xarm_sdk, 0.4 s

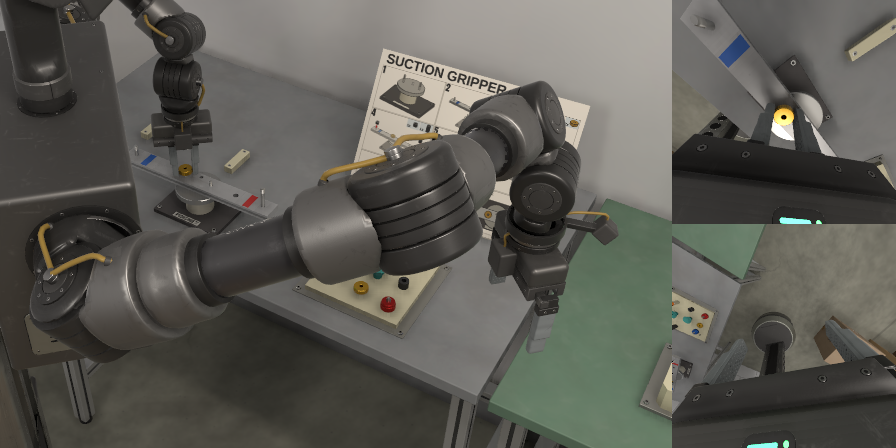R 573 -268 418, 0 0 -100, 0 -100 0, 110. L 255 506 94, 0 0 -100, 100 -8 0, 27. Base. Camera 104 -1017 1311, 22 71 -67, 96 -26 3
right.set_servo_cartesian([573.0, -267.9, 418.1, -180.0, 0.0, 0.0])
right.set_gripper_position(850)
left.set_servo_cartesian([255.2, 505.9, 94.4, -180.0, 0.0, 85.3])
left.set_gripper_position(207)
base.move(0.0, 0.0, 0.0)

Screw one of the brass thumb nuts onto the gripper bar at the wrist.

right.set_servo_cartesian([573.7, -267.6, 418.0, -180.0, 0.0, 0.0])
left.set_servo_cartesian([255.3, 506.0, 93.3, -180.0, 0.0, 85.0])
left.set_gripper_position(323)
base.move(0.1, 0.0, 0.0)
